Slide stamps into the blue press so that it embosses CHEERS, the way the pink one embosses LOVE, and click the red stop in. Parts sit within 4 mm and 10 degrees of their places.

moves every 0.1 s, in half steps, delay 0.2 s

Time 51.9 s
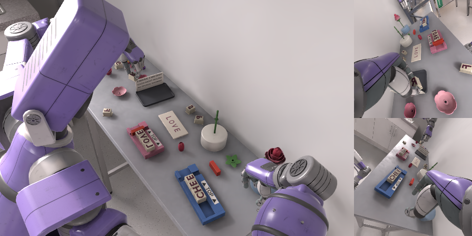C546 R549676355499600500454500589024t515520624i515575625m506543574r490540566e520642278 L460683482500600501419499559013t515473624i515434625m506457567r490460559e374641473

L549500399497468500500t500488497m500499498r500499499e524490507
L547500400497468500500e535482510
L549500399499468499500e549484510
L549500399499466499500m500499499r500499499
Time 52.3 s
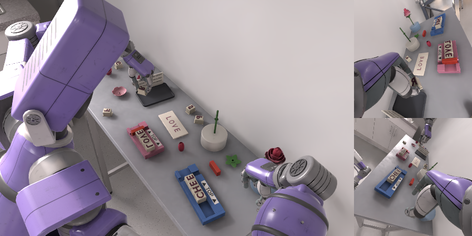C546 R549676355499600500454500589024t515520624i515575625m506543574r490540566e520643278 L472682458499600501406499535013t515472624i515434625m506456564r490458557e379639475

L549498399499466499500
L550500400499466499500
L552500399499466499500
L549500399499466499500e633476484
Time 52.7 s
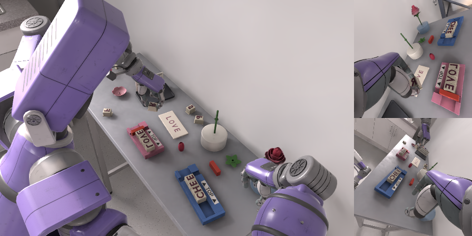C546 R549676355499600500454500589024t515520624i515575625m506543574r490540566e520643278 L481682440500600501401499515013t515472624i515434625m506455563r490457556e391637476

L549500399500466500500
L549500399500466500500
L550504400499468499500
L547512400499468499500e635488423
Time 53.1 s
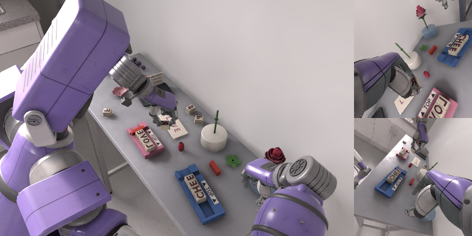C546 R549676355499600499454500589024t515520624i515575625m506543574r490540566e520643278 L494682416500600501401500488013t515472624i515434625m506455562r490457556e426632471

L546522404499468499500
L540534415500470500500
L529542441500478500500
L516540468500486500500
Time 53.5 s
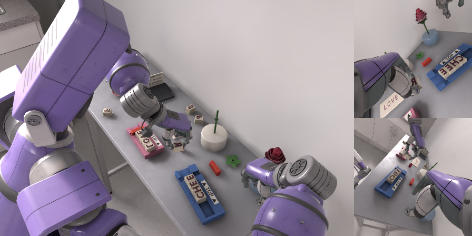C546 R549676355499600500454500589024t515520624i515575625m506543574r490540566e520643278 L503685398500600500405500468013t515472624i515434625m506455562r490457556e447631459

L506530486
L501516496499498499500
L500506500
hold
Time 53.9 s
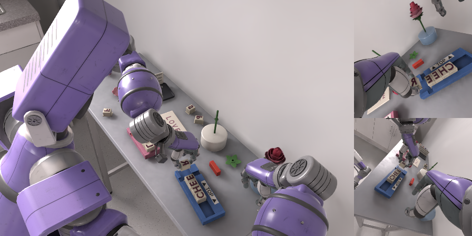C546 R549676355499600500454500589024t515520624i515575625m506543574r490540566e520643278 L507693389499600501410500457013t515472624i515434625m506455562r490457556e458636449

hold
L499506501500498500500
L499512501501498499500
L500520500
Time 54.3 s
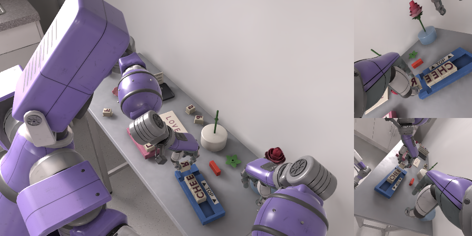C546 R549676355499600500454500589024t515520624i515575625m506543574r490540566e520643278 L507693389500600500410500457013t515472624i515434625m506455562r490457556e458636449

L500522500e501506499
L500522500
L500516500
L503514494
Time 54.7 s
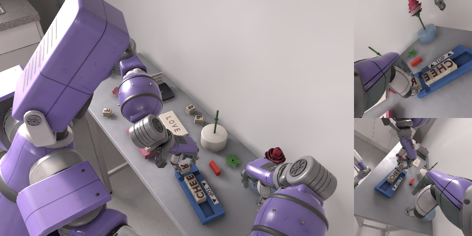C546 R549676355499600500454500589024t515520624i515575625m506543574r490540566e520642278 L507698389501600501410501456013t515472624i515434625m506455562r490457556e458638448

L506508489
L509504480
L512502475
L513500473
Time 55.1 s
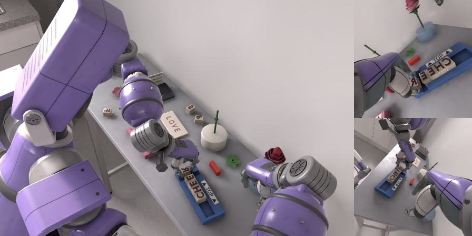C546 R549676355499600500454500589024t515520624i515575625m506543574r490540566e520642278 L508700388501600501410501456013t515472624i515434625m506455562r490457556e459639447

L513500473
L509500480
L504500487
L503500494
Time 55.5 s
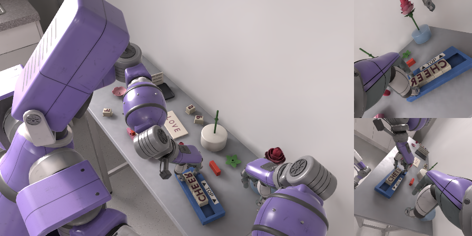C546 R549676355499600500454500589024t515520624i515575625m506543574r490540566e520642278 L510700382501600501410501456013t514472624i515434625m506455562r490457556e463641442

hold
hold
hold
L500498500t501494499i501506499
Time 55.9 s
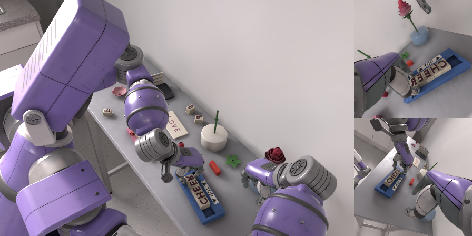C546 R549676355499600500454500589024t515520624i515575625m506543574r490540566e520642278 L511700381501600501410501456013t514472624i515434625m506455562r490457556e464641441

L500496500499500501500t500501500i500501500
L500486500i500499500
L500478503t500501500i500499500e499478499
L499474507500498500500t500502500i500498500e496476504
L496478518t500503500i500497500m500500501e490484513
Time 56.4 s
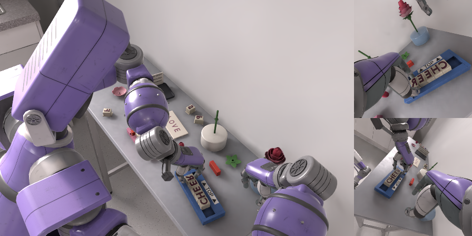C546 R549676355499600500454500589024t515520624i515575625m506543574r490540566e520642278 L511698381500600500410500456016t514474624i515433626m506455562r490457556e463639441

L490484549500496500500t500506500i500494500m500501505r500502505
L482488582500492500500t501505500i500495500m500501506r500503506
L478492603500490500500m500500506r500502508
L476498610500490500500m500500506e426496576
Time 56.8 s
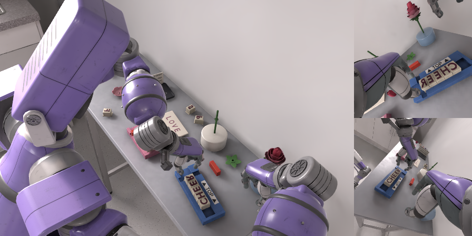C546 R549676355499600500454500589024t515520624i515575625m506543574r490540566e520643278 L509694388500600500411500454022t514478624i515428626m506456566r490458558e461636445

L481500614501490501500m500501505r500500504e420492570
L488500616501490501500
L498498617500490500500m500500502
L505502616500490500500
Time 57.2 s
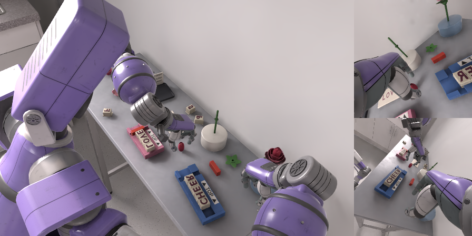C546 R549676355499600500454500589024t515520624i515575625m506543574r490540566e520642278 L505693414500600500415500447025t515480624i515426626m506457573r490460566e441635464

L517498618500490500500
L526500615500490500500e450500524
L533500613500490500500e469500514
L535500606501490499500e480502508
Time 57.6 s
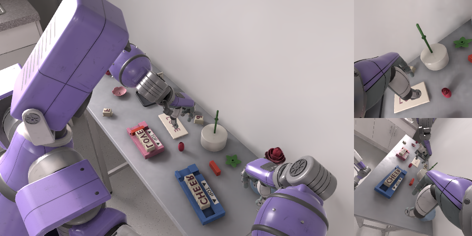C546 R549676355499600500454500589024t515520624i515575625m506543574r490540566e520642278 L506693436500600500419500442025t515480624i515426626m507456574r490460566e430637470

L533506594501490499500e490504504
L526512575501492499500
L514520543
L506516517
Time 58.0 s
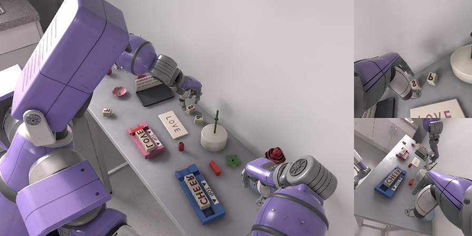C546 R549676355499600500454500589024t515520624i515575625m506543574r490540566e520642278 L513695459500600500423500436025t515480624i515426626m507456574r490460566e425638472

L501510504
L500506500
hold
hold
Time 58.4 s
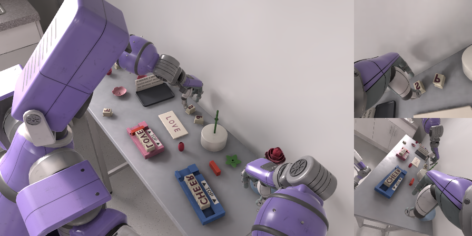C546 R549676355499600500454500589024t515520624i515575625m506543574r490540566e520642278 L514697461500600500424500435025t515480624i515426626m507456574r490460566e425639472

hold
L499506501500498500500t500497500i500504500
L497514503t501493499i501508499m500500498r500500498
L497524503t500499500i500501500m499500500r500500501
L497528500t500499500i500502500m500500501r500500501
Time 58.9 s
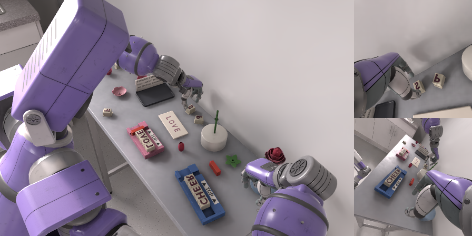C546 R549676355499600500454500589024t515520624i515575625m506543574r490540566e520642278 L514698461500600500424500435024t515480624i515427626m507456574r490460566e425639472

L497524500t500497500i500504500r500500501
L500514500t500496500
L500508500t500496500i500505500
Lt499500500i500501500
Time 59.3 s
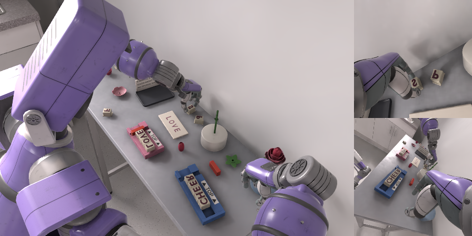C546 R549676355499600500454500589024t515520624i515575625m506543574r490540566e520642278 L513703461500600500424500435018t515476624i515432626m506456574r490460566e424642472

Lt500496499i500505499m500500499r500500499
L500500500t501491498i501509497m500500497r500500497
L500490500t501489498i501511497
L500476497499502501500m500500497r500500497
